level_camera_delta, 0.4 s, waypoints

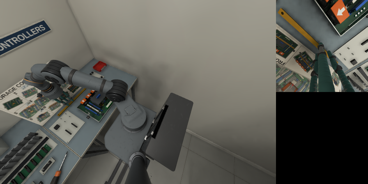R -592 715 328, 1 100 0, 88 -1 -48, 41. Base. Camera 751, 0 86 51, 100 0 0

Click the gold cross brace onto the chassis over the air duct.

R500526500500501501500 B500500500
